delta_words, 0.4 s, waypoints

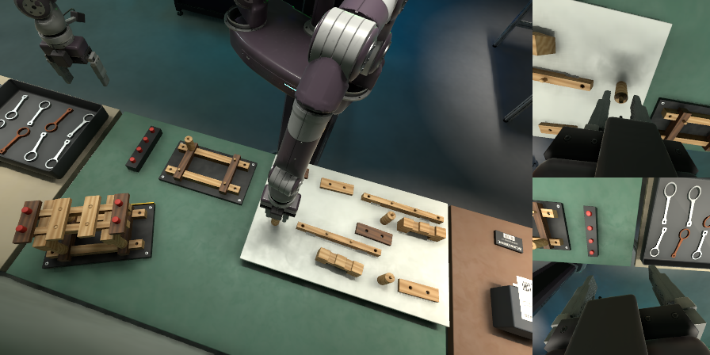R -489 595 629, 0 100 0, -100 0 4, 94. L 71 745 282, 0 100 0, -96 0 29, 38. Base. Camera 819, 5 88 47, 100 -5 0

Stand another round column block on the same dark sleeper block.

R right 0 L down 35 away 1 tipaway 0 B500500500
